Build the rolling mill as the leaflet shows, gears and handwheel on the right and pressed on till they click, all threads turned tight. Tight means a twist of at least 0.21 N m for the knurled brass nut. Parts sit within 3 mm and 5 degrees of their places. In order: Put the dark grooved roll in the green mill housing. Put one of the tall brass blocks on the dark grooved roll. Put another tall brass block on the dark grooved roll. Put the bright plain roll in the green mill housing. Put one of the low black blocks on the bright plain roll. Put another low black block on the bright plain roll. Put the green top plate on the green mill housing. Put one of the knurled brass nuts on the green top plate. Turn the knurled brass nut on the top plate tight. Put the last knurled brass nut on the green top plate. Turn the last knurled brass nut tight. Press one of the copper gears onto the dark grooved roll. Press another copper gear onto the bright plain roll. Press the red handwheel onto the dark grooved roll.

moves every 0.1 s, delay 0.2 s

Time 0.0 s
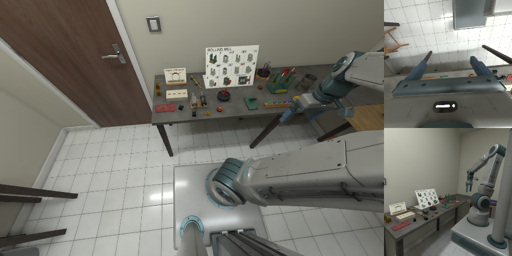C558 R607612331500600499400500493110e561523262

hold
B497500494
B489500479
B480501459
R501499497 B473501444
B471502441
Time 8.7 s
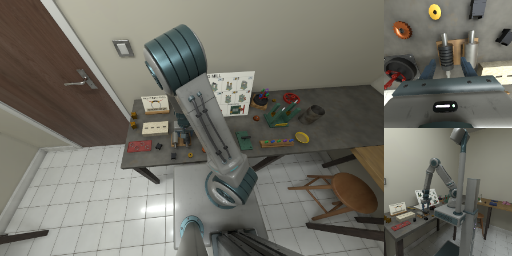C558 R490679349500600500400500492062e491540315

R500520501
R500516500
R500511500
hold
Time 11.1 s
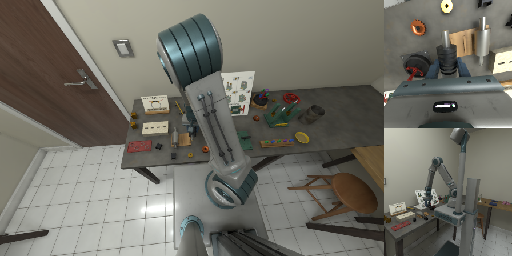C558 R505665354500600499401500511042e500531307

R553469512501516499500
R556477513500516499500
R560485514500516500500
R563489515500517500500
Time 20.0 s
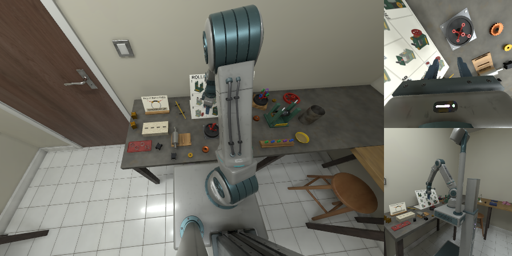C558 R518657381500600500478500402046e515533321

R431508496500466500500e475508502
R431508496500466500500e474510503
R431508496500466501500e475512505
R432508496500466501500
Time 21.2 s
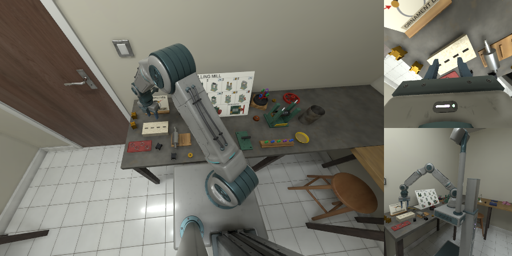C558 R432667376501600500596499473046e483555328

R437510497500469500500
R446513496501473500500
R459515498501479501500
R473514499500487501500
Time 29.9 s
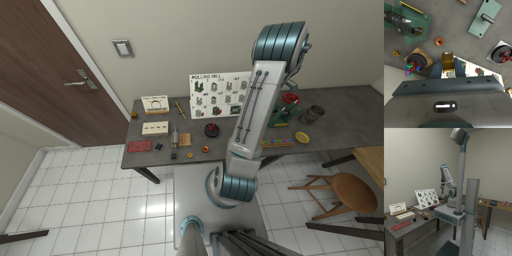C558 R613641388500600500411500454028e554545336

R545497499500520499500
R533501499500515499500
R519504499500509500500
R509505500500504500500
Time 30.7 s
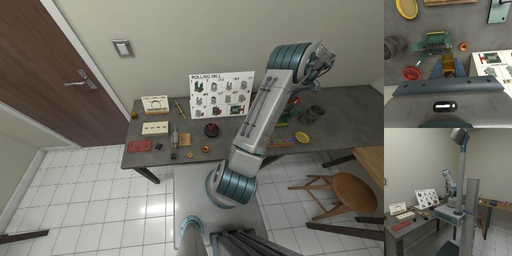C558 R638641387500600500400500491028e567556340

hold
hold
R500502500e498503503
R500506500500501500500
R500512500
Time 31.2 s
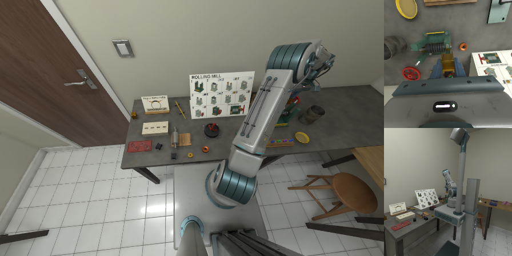C558 R638641387500600500400500491028e567556341

R501517499
R501520499
R500521500
R499521500
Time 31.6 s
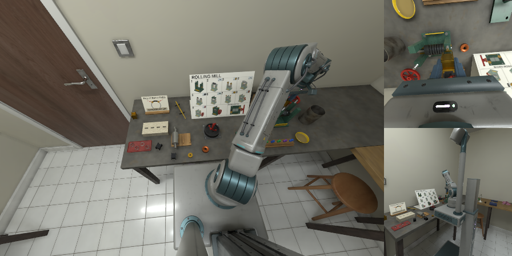C558 R638648387500600500400500491028e567558343

R500523500
R500526500
R500529500
R499526500
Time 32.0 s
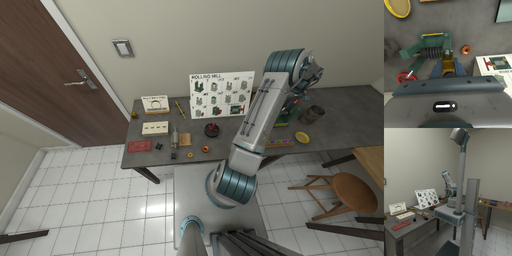C558 R638656387500600500400500491028e569561344

R499521500
R500512500
R500506500
hold
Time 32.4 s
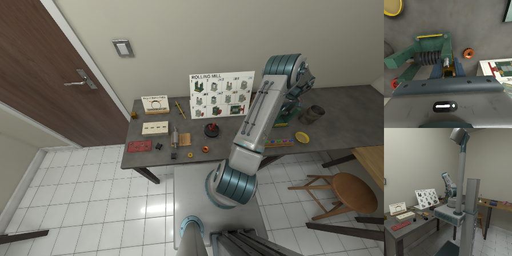C558 R638667386500600500400500491028e571566346

R500500500
hold
hold
R500500500500500500513
hold
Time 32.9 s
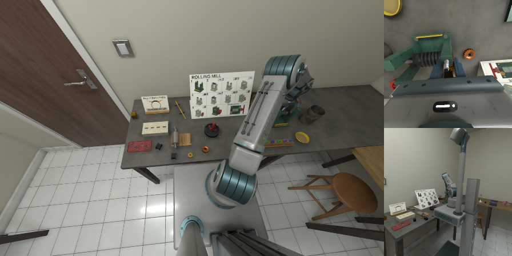C558 R638668386500600500400500491028e571567347

hold
hold
R500497500
R500493500
R500485500500498500500
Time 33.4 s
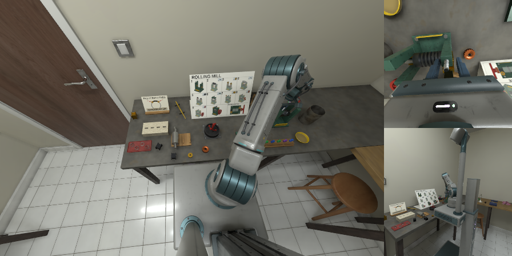C558 R638668386500600499400500491041e571567347

R499475499500495500500e495489495
R497464499501491500500e493482491
R494456500501486500500e491476487
R486458500502482500505e488473485
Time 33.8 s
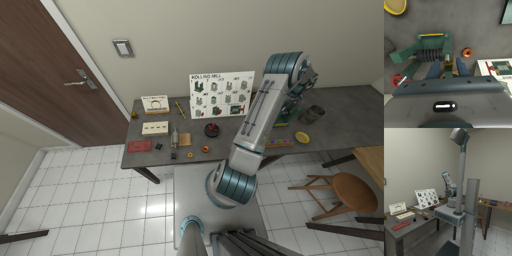C558 R638660386500600500401500487041e570564345

R474467500502479501500
R460481500502478500500
R448494501502477500500
R439504501502477500500
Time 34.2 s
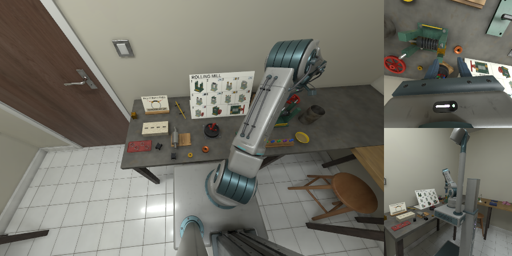C558 R628644387499600503410501457046e562550337

R435508501502477499500
R434508501502477499500
R434508500502477499500e472482486
R435508501502477499500e474485487
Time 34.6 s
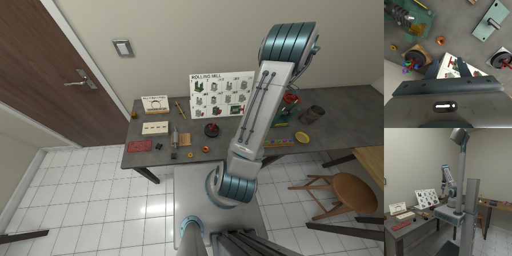C558 R602646387499600506429503430046e550539330

R435508501502477499500e477487487
R435508500503477499500e479490487
R435508500503477499500
R434508501502477498500
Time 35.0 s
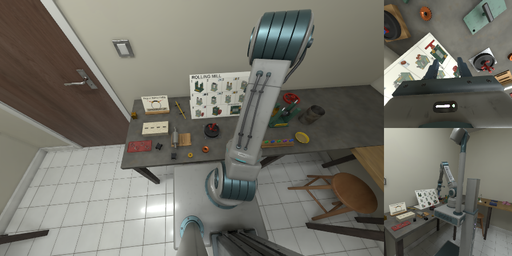C558 R578650388498600508453507412046e542535326

R435508501502477498500
R435509501503477498500
R435508500503477498500
R435508500503477498500
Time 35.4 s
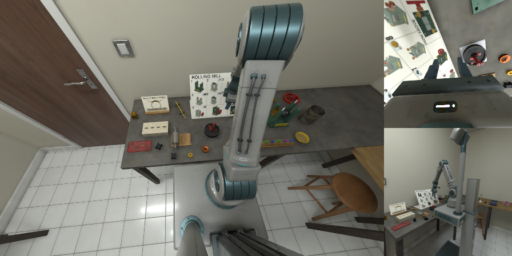C558 R547653388498599512489512401046e532532321

R435508501503477498500
R435508501503477497500e473504502
R434508501503477497500e470505502
R434508500503478497500
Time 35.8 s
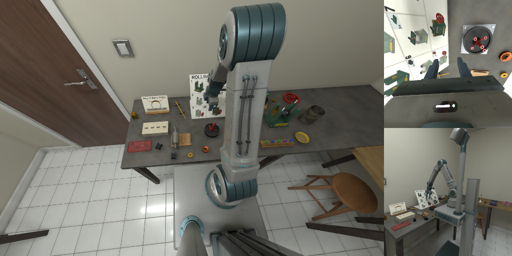C558 R523656388497599515519515403046e525532321

R435508500503478497500
R435508500503477497500
R435508500503477496500
R435508501503478496500
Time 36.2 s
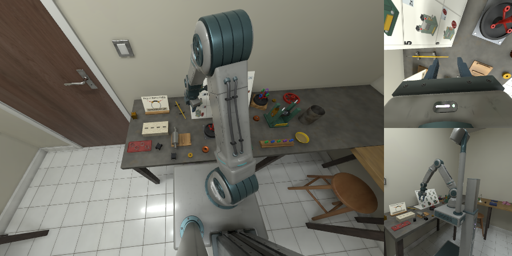C558 R496660389496598518550517415046e513534322

R435508501503478496500
R435508500503477496500e465517501
R435508500504477496500
R435508500504478496500
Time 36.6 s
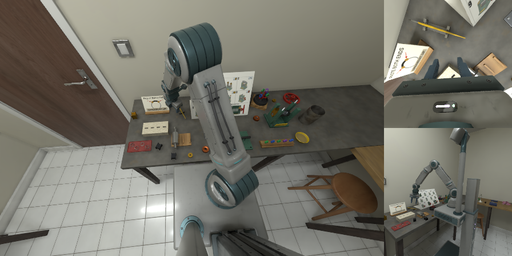C558 R469664389496598520576516437046e500540323

R435508501504478496500
R435508501503478495500
R435507500503478495500
R435507500504478495500e468531501
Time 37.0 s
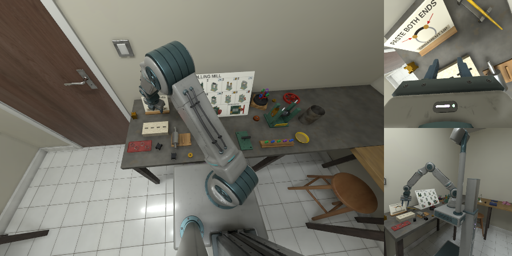C558 R438668390496597524595512470046e482552324

R436508500504478495500e468534500
R438509501504479495500e470538502
R443511503503480496500e473541504
R454513503503484497500e478539504
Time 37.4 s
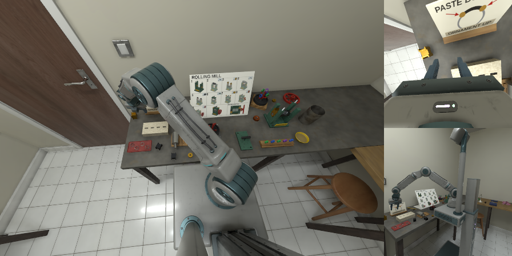C558 R411671390495596527600505501046e469566325

R466515504502489497500
R479513504502493498500
R490511504
R497506502
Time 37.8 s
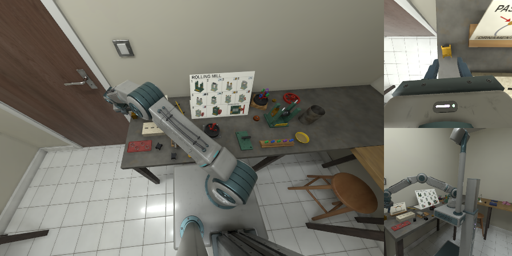C558 R395677392495596529598499519046e462581326

hold
R500501500
hold
hold
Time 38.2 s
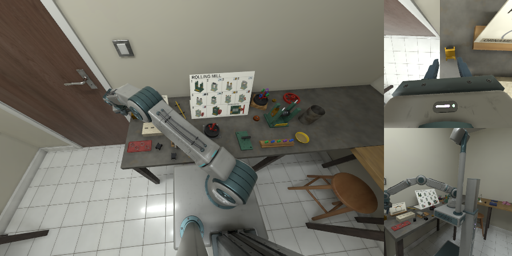C558 R394679392494596529598499520046e461583327

hold
R502502502
R503506505
R504511507
R503513508
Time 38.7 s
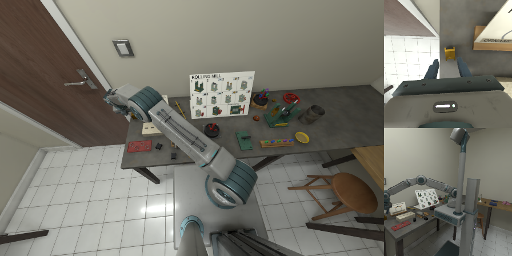C558 R395679393494595529598500520046e461584327

R502515508500499501500
R501516507
R500514505500500500500
R499510503
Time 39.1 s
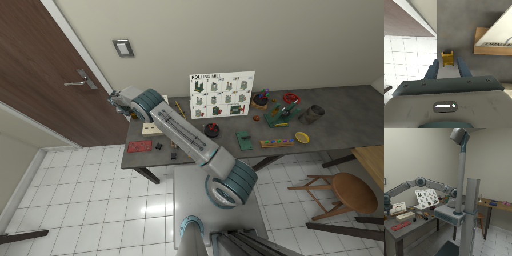C558 R396685396494596529598500521046e461588329

hold
R500501501
hold
R500500500500500500460
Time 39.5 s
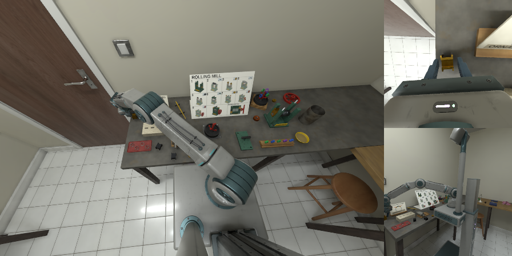C558 R396689397494596529598500521046e460592331

R501500500500500500460
R501500500500500500460
hold
hold
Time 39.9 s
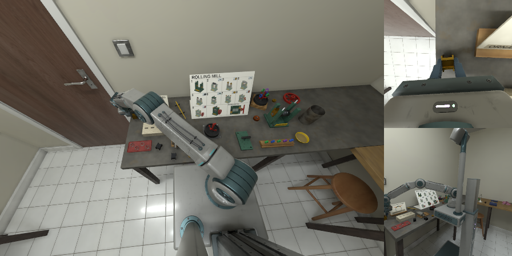C558 R396689397494595529598500521028e461592331

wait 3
R500501500
hold
hold
R501497500
R503492500
R509481500499502500500
R517471499499504500500
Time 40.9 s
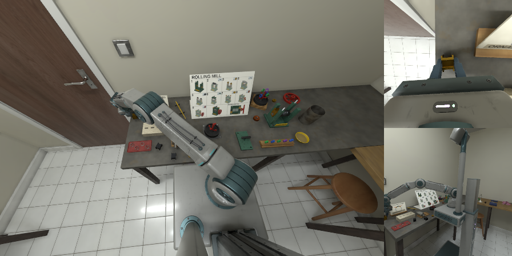C558 R396688397494596529598500521028e461591331

R526461499499506501500
R535456499499508501500
R542452500499510500500
R545452499498510500500
